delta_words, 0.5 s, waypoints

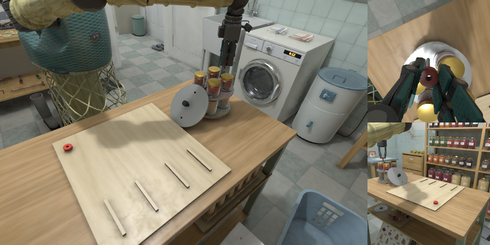R 192 339 810, 1 100 0, -1 0 -100, 25. Base. Camera 565, 2 65 76, 100 -3 0

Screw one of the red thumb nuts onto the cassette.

R right 1 down 3 tipaway 0 close 5 B500500500
